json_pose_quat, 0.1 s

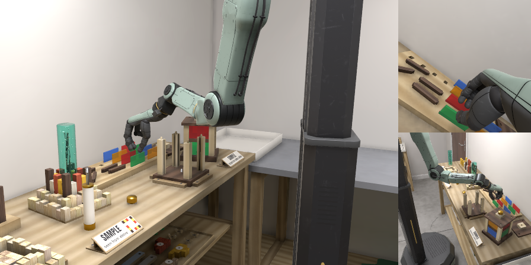R 523 -392 70, 16 -5 -99, 95 -26 17, 16, tips 19 39 149, 31 74 150, 8 74 150, -13 48 79. Base. Camera -4 1083 467, 19 -96 -21, -98 -19 1
{"arm": {"position": [0.523, -0.392, 0.070], "rotation": [0.068, 0.793, 0.603, 0.051], "gripper": 0.016, "thumb": [0.019, 0.039, 0.149], "index": [0.031, 0.074, 0.150], "middle": [0.008, 0.074, 0.150], "ring": [-0.013, 0.048, 0.079]}, "base": [0.000, 0.000, 0.000]}

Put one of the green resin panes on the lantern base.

{"arm": {"position": [0.524, -0.392, 0.060], "rotation": [0.071, 0.791, 0.605, 0.053], "thumb": [0.019, 0.038, 0.149]}}
